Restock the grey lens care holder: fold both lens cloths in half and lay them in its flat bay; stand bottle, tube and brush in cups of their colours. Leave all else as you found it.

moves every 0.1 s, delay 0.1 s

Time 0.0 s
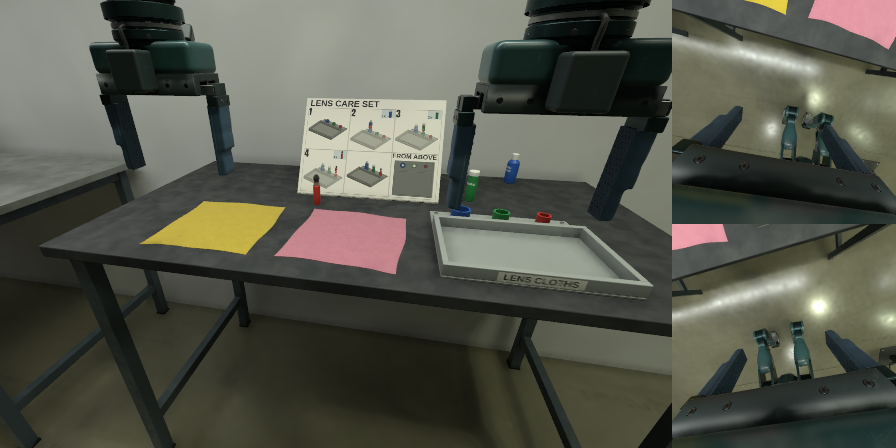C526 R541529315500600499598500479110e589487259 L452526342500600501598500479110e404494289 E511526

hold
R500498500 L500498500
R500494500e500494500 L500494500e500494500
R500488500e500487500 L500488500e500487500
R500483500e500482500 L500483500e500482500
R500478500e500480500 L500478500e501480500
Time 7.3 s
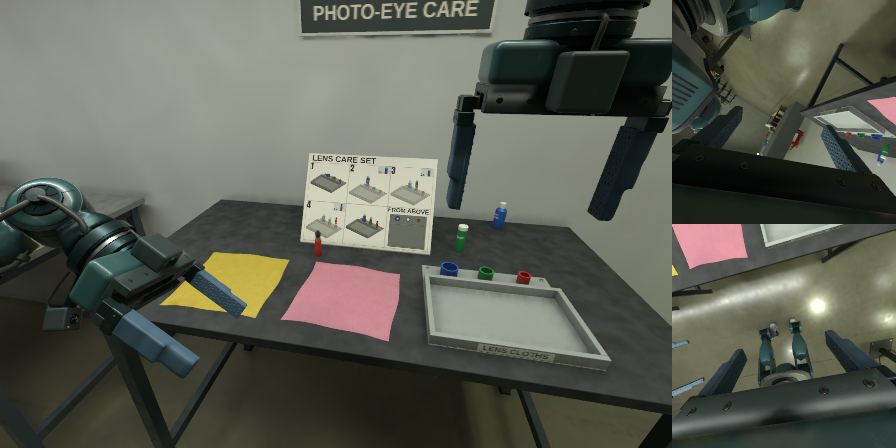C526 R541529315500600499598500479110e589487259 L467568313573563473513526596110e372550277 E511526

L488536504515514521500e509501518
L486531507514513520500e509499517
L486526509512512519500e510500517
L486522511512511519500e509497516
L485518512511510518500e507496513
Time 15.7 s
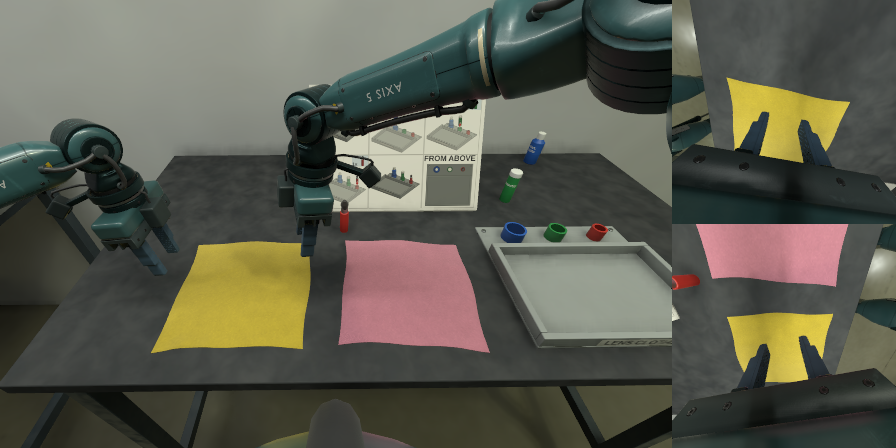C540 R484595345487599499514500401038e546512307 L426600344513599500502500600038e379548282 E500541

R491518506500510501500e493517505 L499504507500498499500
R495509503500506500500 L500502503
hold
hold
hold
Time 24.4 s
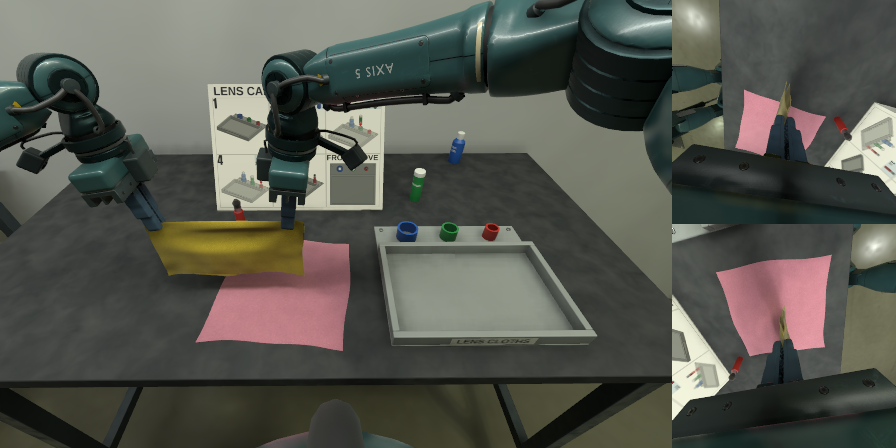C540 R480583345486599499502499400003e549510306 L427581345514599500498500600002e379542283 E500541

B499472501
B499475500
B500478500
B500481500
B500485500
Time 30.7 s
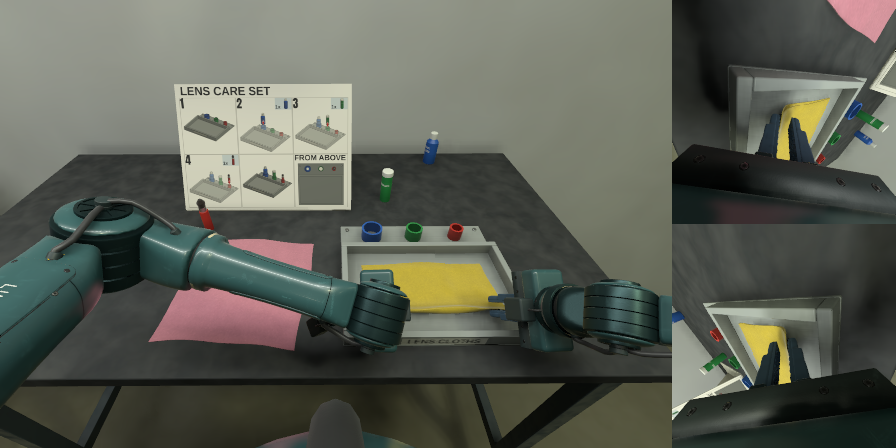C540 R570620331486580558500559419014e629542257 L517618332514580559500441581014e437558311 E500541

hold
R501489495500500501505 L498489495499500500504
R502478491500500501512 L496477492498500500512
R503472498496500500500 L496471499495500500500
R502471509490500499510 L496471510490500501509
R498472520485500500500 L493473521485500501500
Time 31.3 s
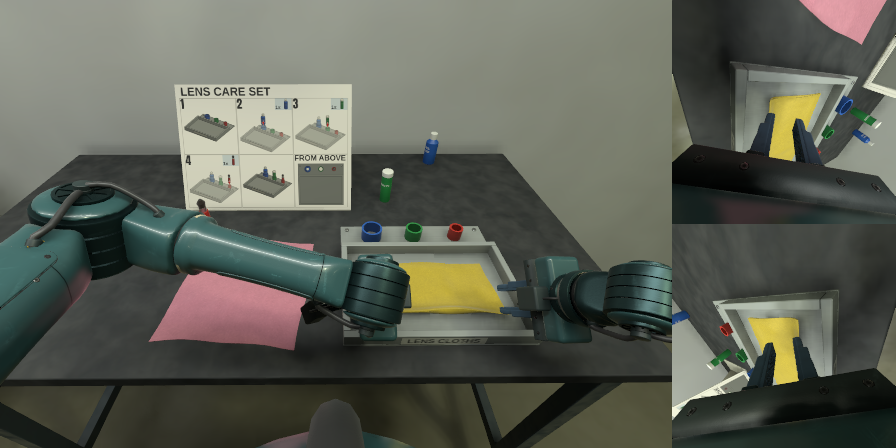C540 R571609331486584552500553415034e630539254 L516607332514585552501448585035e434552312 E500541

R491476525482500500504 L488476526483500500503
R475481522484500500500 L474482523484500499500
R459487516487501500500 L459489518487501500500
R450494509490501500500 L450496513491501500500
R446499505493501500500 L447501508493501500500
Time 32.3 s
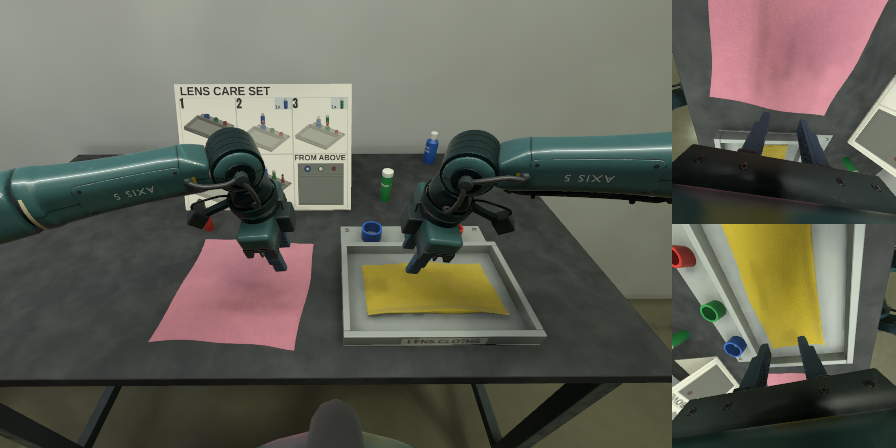C540 R525601343486598517497517401038e596529299 L469600346514598516504483598038e396547299 E500541

R446501503495501501500 L446503505494501501500
R446502502494501501500 L446503505493501501500
R446501503494501500500 L446503505493501501500
R447501503495501500500 L447503505494501500500
R449501502495501501500 L450502504495501500500e487496487
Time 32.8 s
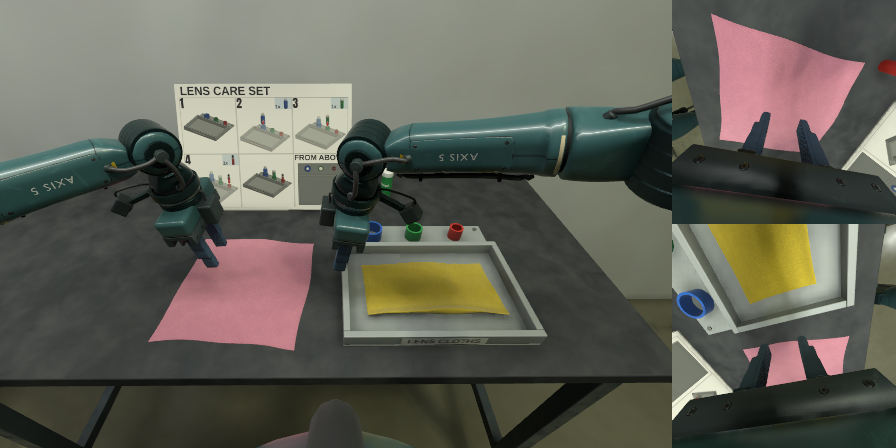C540 R495601345486599506494505400038e569532311 L440601349514599504506495600038e384547289 E500541

R459501501496501501500 L459502503496501501500
R470500502497501500500 L470501503497500501500
R484501501 L484501502498500500500
R495501500
hold
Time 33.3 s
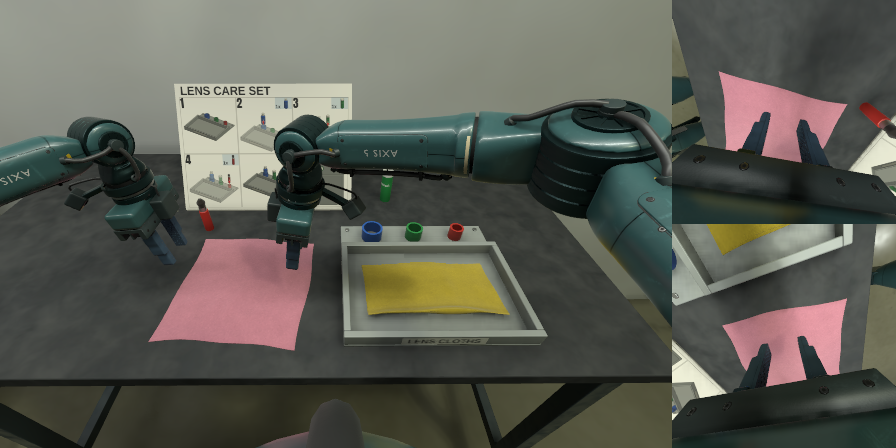C540 R481602346486599501493500400038e555534312 L426602350514599499507500600038e381546285 E500541

L501500500500500501500
L500500500
hold
hold
R499510500 L501509499
R497522500499500500500 L502520498
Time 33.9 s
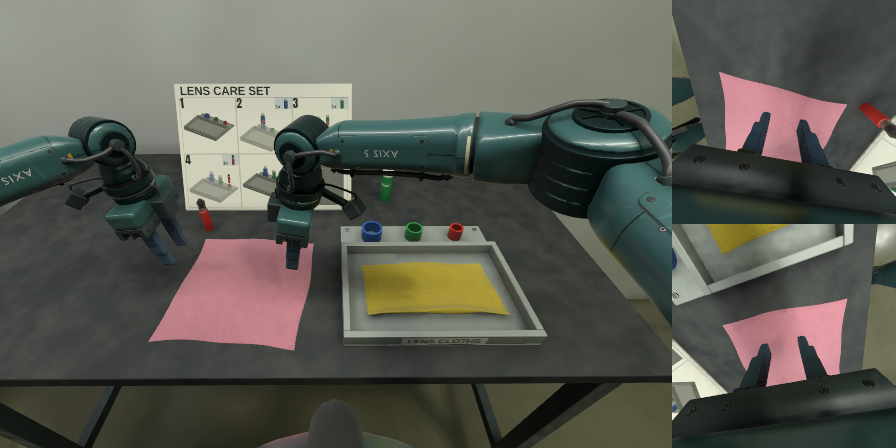C540 R481602346486599502493501400038e554535312 L426602351513599499507500600038e382546286 E500541

R496530500 L502528498
R496533500 L502530498
R497530499 L502527498
R498524500500499500500 L501522499
R499520500 L501519499
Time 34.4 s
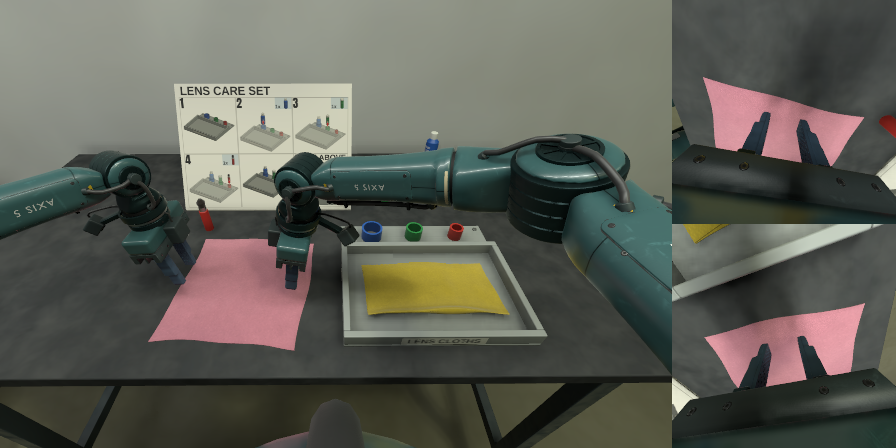C540 R479618345486599500493499400038e551544312 L427617349513599499507500600038e383552286 E500541

R500516500 L500516500
R500509500 L500510500
R500503500
hold
hold
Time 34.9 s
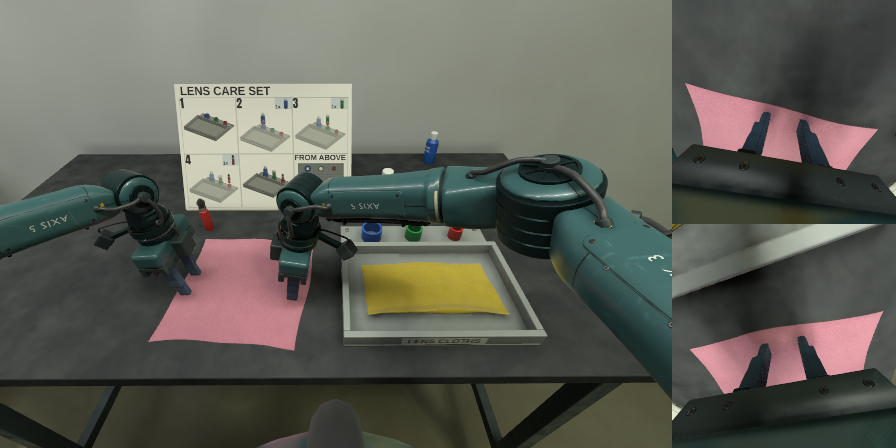C540 R479624345486599500494499400038e550547312 L427622349513599499507500600038e383553286 E500541

R500501500 L500501500
R500502500 L500502500
R500503500 L500503500
R500503500
R500504500
L500504500
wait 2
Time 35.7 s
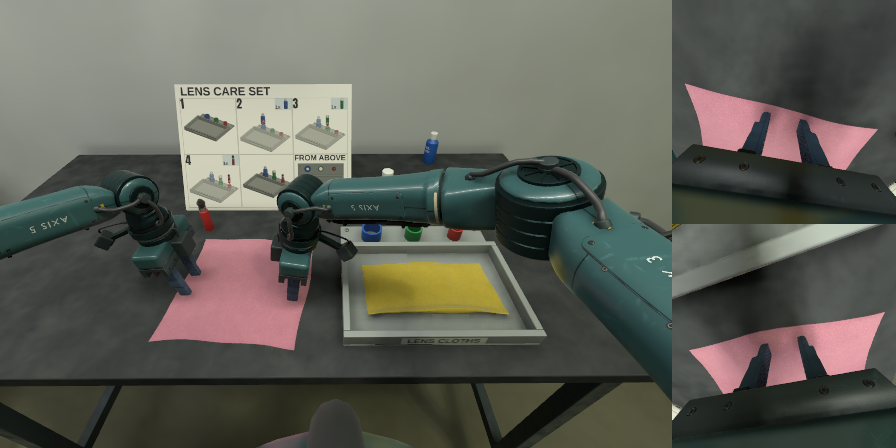C540 R479624346486599500494500400038e550547312 L427622350513599500507500600038e383554286 E500541

hold
R500504500499500500500
L500504499
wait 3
R500504500500500500490 L500504500500500499490
R500504500500500500490 L500504500500500499490
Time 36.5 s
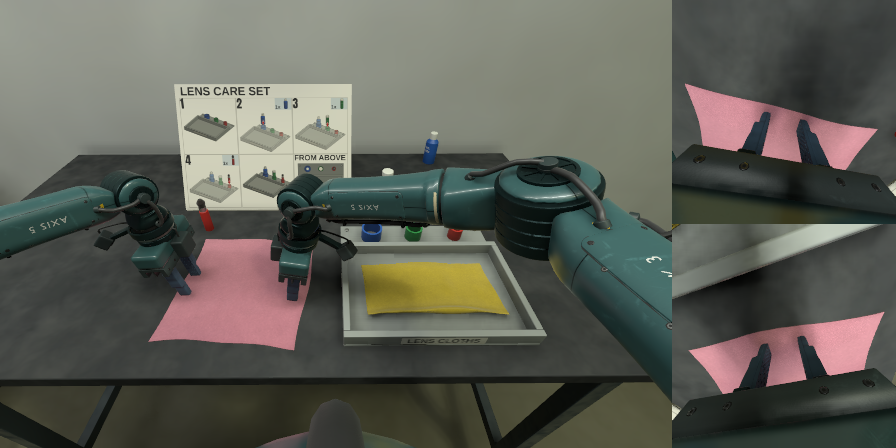C540 R479624346486599500494499400035e550547312 L427622350514599500507499600033e383554286 E500541

R500504500499500500490 L500504499499500500490
R501504501499500500490 L500504500499500500490
R501504500500500500490 L500504500500500500490
R500504499500500500490 L499504499500500500490
hold
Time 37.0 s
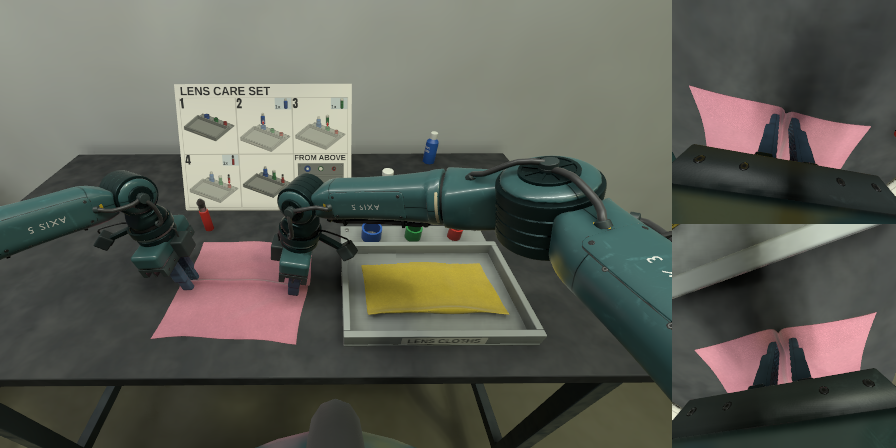C540 R479624346486599500494499400009e550547312 L427622350514599500507499600009e383554286 E500541

hold
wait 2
R500502500499500500495 L500503500499500500495
R500501500499500500495 L500502500
R500500500 L499501500
R500498500 L499498500
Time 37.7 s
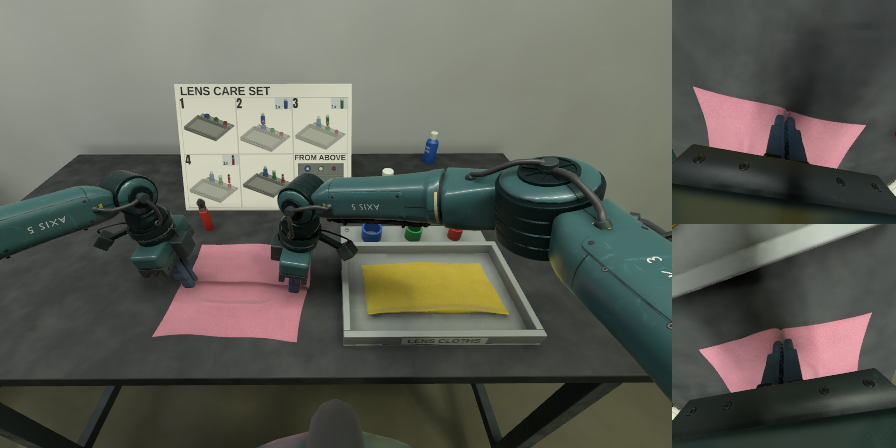C540 R479624345486599499494498400002e550547312 L427622350514599500507499600002e383554286 E500541

R500489500 L500490500
R501479500 L500479500
R501466500 L500466500
R500455499500500499500 L500455501
R501449500 L499448501
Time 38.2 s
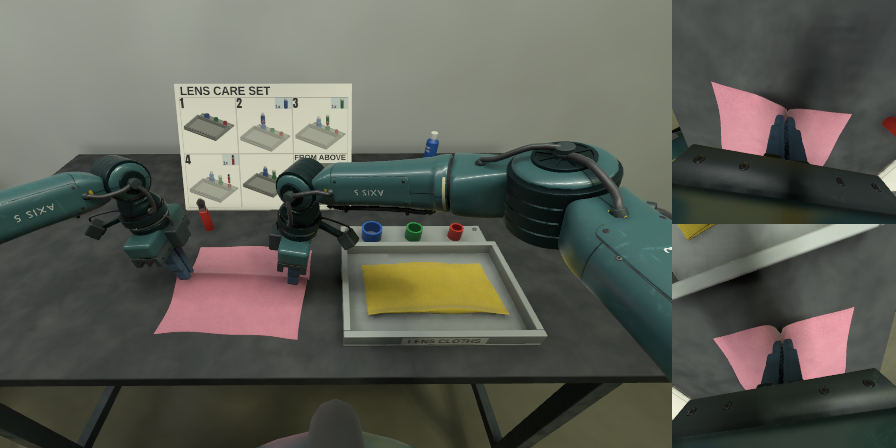C540 R479612345486599500494499400002e552539312 L427610349514599500507499600002e381548285 E500541

R502448500 L500448500499500500500
R508448501 L506448502
R516454503501499499500 L515453504499499500500
R532469507 L530469506
R545484509 L544485508499499501500
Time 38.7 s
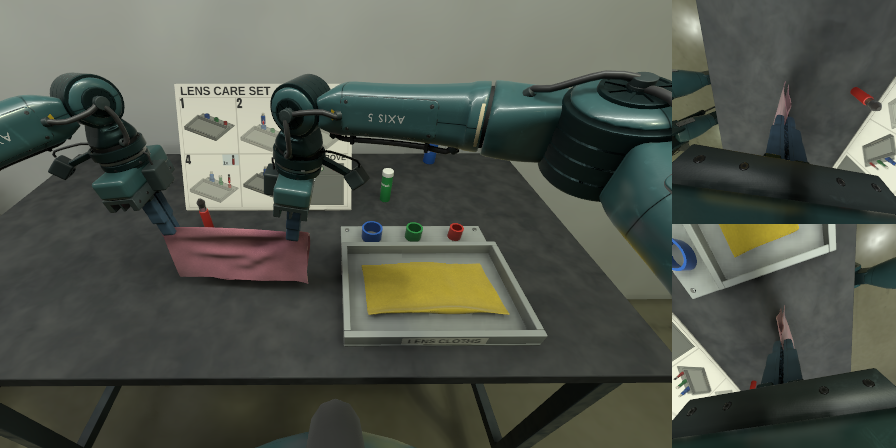C540 R484585346486599501494500400002e560526311 L432583350514599499506500600002e385540290 E500541

R553495511499499500500 L551495509e529494526
R554500512 L553499510500499500500e531494525
R554502511500499499500 L553502509
R553502511500499499500 L552502509500499500500
R554501511500499499500 L553502510
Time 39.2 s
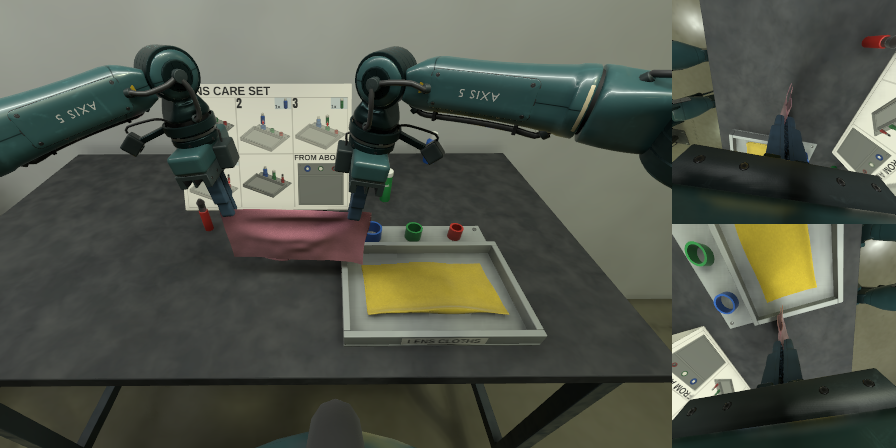C540 R513583352486599500496500400002e582527306 L460581355514599498505501600002e403538303 E500541

R553501511e530500487 L552502510501498500500
R553501511500499499500e528500486 L552502510
R553500512e526503486 L553502509
R553501511500499500500e523503487 L552502509500499501500
R553501511500499500500 L552502510
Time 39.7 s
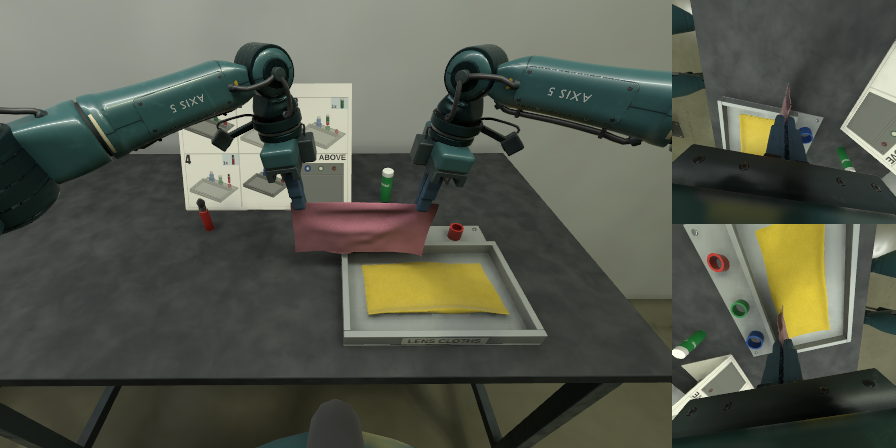C540 R542584358486599500498500400002e598528299 L489582359514599498503501600002e428537312 E500541

R553501511500499499500 L552502510501499500500
R551501511500499499500 L550502509501499500500
R541500509500499499500 L541502508501499500500
R530500506 L529502506501499500500
R516500503 L514501504
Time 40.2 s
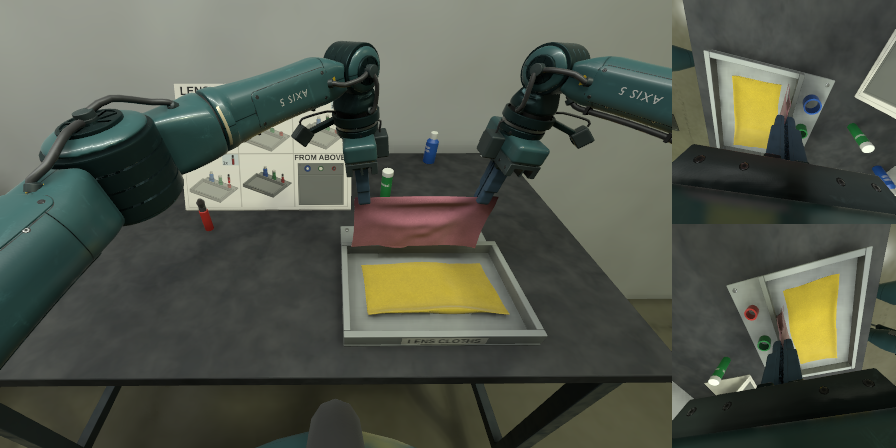C540 R567584363486599499500499400002e604530294 L515582363514599498501501600002e455536311 E500541

hold
hold
hold
hold
hold
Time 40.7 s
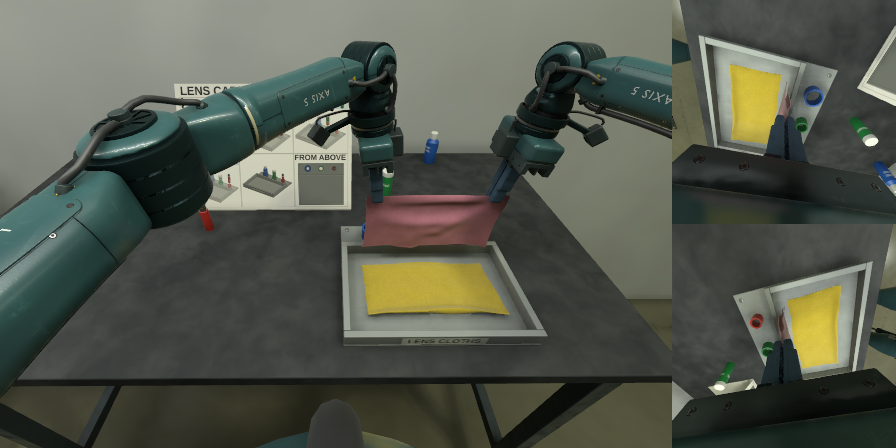C540 R570584363486599500500499400002e605530294 L517582364514599499501501600002e457536311 E500541

hold
hold
R500511501 L498513501
R499523500501500500500 L498525500501499501500
R499530493503500500500 L498532495504499501500
